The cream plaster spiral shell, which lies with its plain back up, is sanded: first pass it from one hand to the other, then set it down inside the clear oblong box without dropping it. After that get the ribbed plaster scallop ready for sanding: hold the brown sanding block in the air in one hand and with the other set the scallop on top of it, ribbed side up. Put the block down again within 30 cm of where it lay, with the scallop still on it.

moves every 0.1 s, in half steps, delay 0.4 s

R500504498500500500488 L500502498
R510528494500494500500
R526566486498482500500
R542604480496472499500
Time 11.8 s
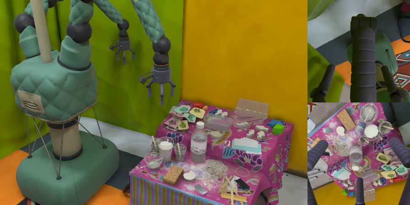C526 R506630527500600500412500547102e461499548 L449642695500600500588500453102e388522675

R552624476495466497500 L500500498
R554632477495464497500
R554634477495464497500
R555634477495462497500
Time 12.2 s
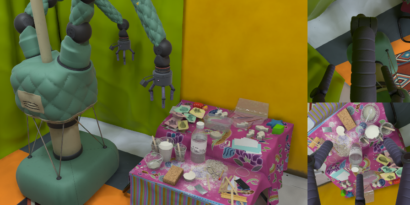C526 R509637525500600499409500541090e466504546 L449642695500600500588500453102e388522676

R555634477495462495500
R556634475495462495500
R556634475495464495500
R556636475495464497500
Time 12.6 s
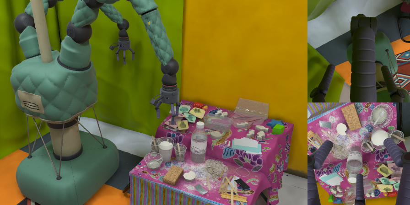C526 R517657522501600497403502523090e478521541 L449642695500600500588500453102e388522676

R555636477495462497500
R556634475493462494500
R556634475493462494500
R556634475493464494500
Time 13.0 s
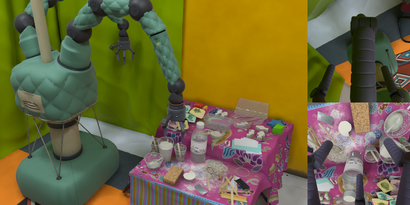C526 R526678518504600495400504503090e486541538 L449642695500600500588500453102e388521676

R556636475495464495500
R554632477495464495500
R552626476495466495500
R544608480495470497500
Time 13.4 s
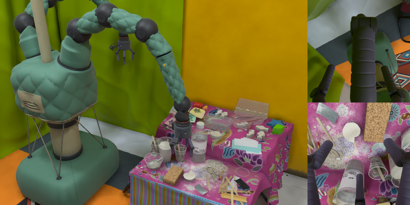C526 R534698515507600493402506482090e491563536 L449642695500600500588500453102e388521676

R531574485497480497500
hold
hold
hold
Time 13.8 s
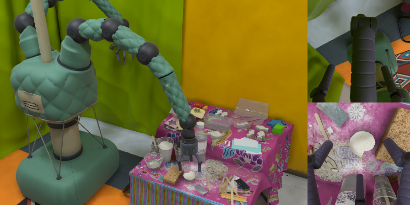C526 R542718512510599493407506464090e490588537 L449642695500600500588500453102e388521676

hold
hold
hold
hold
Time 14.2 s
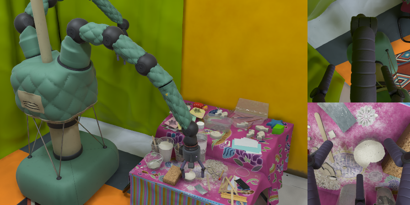C526 R545722511511599492409507460090e489594537 L449642695500600500588500453102e388521676

R500506498
R500508498
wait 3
R500508498
R500514500
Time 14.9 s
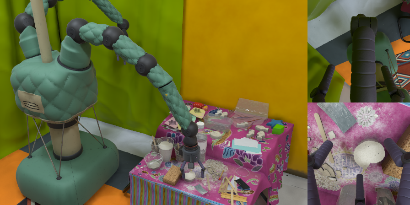C526 R544723511511599492409507460090e489595537 L449642695500600500588500453102e388522676

R500526500
R500536500
R500532500
R500522498
hold
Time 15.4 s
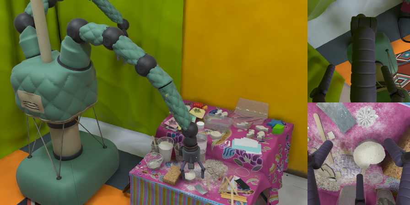C526 R544724511511599492409507460090e489597537 L449642695500600500588500453102e388522676

hold
R500504498
hold
R500504498500500500460 L500502498500500500488
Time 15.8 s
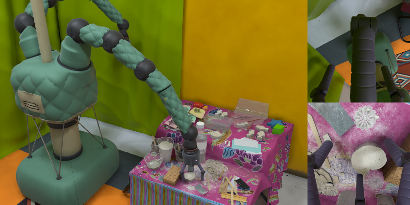C526 R544727511511599492409507460090e487601538 L449642695500600500588500453102e388522676

R500504500500500500460
R500504500500500500460
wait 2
R500504498500500500460
R500504498500500500490
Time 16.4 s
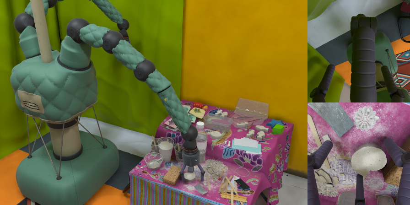C526 R544728511511599492409507460090e487601538 L449642695500600500588500453102e388522676

R500504498500500500490
R500498500500500500490 L501500494498500500500
R497462505501502502500 L509500473487496495500
R492420514505504505500 L519498449473494491500
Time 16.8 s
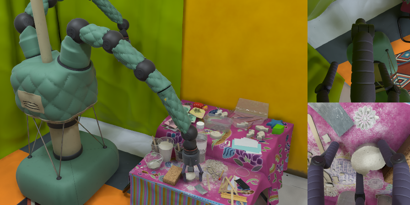C526 R544728511511599492409507460071e487601538 L449642695500600500588500453090e388522676

R480392538512506516500 L527496428462490486500
R463388563521510524500 L532494417456490485500
R448396588526512534500 L535494414453490482500
R441402600529516539500 L535494412453490482500
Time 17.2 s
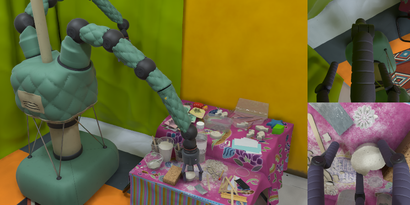C526 R544723511511599492408507461071e489594538 L450642692502600494589496454090e388522676

R437406608533516541500 L535492412451488481500
R435408609533516541500 L535492412451488483500
R436410612535516542500 L535492412451488483500
R436408612535516542500 L535494414451488481500
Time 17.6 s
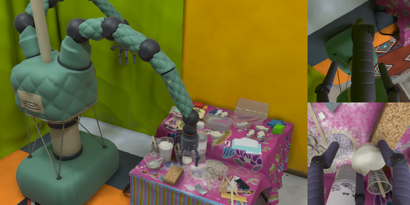C526 R538706523497600503406498467071e493574538 L455641680511595471590478462090e388523677

R436408612535518542500 L535492414451488481500
R438406612535518542500 L535492414451488481500
R438406612535518542500 L535490414451490481500
R439406610535516542500 L535492414451490481500
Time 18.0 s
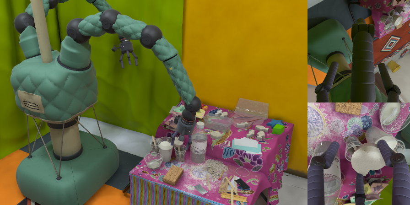C526 R527691540477595521405483473071e495562541 L460640666521583449589462476090e389526678

R439406610535516542500 L536490416451488481500
R439406610535516542500 L535490414451488481500
R439404610535518542500 L534490416451488481500
R440404611535518540500 L534490416451488481500
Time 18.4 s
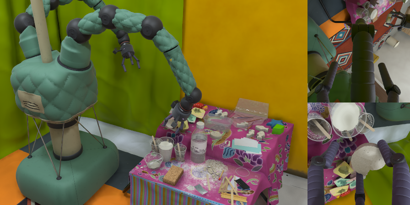C526 R518677557461583539408467478071e495554544 L465638653532565431586450492090e391532679

R441404609535516540500 L534490416451488481500
R441404609533516541500 L534492416451488481500
R441402609535516542500 L534490416451488481500
R441402609533518541500 L534490418451488481500
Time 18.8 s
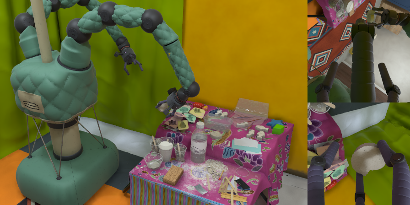C526 R508662574449565556415452479071e495548547 L471636640541542419581442511090e395540678

R441402607535518542500 L532490417451488483500
R444406603533516540500 L531492421453488484500
R460430576525512529500 L522494440464490487500
R476458545516508519500 L513498464
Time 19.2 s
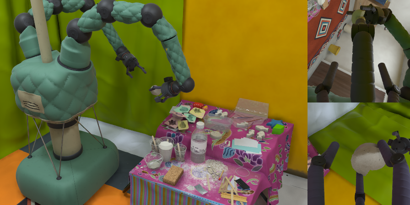C526 R499647591443543570425438477071e494543551 L476634627549516414574441531090e400551675

L506500485489496495500
hold
hold
R500502498502500500500 L500502498500500500500
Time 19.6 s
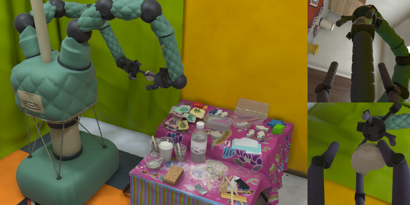C526 R492634605443523579434430473071e494540554 L480633617554495416568444547090e405560669

hold
hold
R500502498
hold
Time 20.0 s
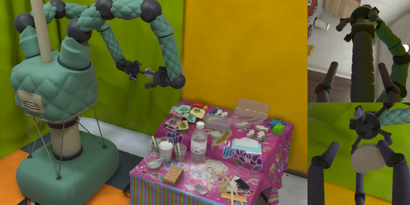C526 R491633606443521580435429472071e494541555 L480633617554493416567444549090e405561669

L501502496
L501502494
R500500498
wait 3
L515500473
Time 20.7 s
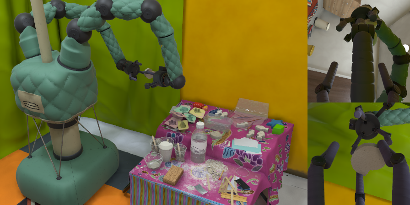C526 R491633606443520580435429472071e494541555 L480633617554493416567444549090e405561668

L529498450
L539498436
L538498440
L527500458
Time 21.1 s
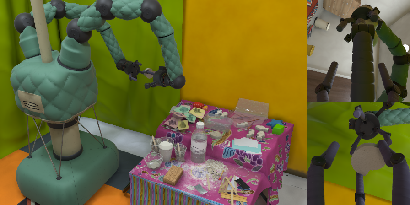C526 R491633606443520580435429472071e494540555 L481633616554493416567444549090e406561668

hold
hold
L501502496
hold
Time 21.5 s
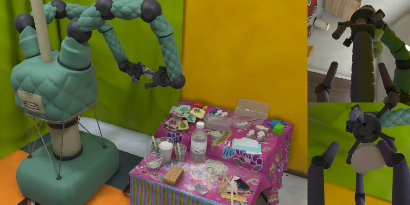C526 R491633606443520580435429472071e494540555 L486632607554493416567444548090e410561660

hold
L500502498500500500460
L500502498500500500460
L500502498500500500460
L500502498500500500460
L500502498500500500460
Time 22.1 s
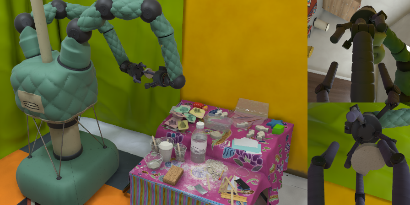C526 R491633606443520580435429472071e494540555 L487632606554493416567444549090e411561659

L500502498500500500460
L500502498500500500460
L500502498502500500460
hold
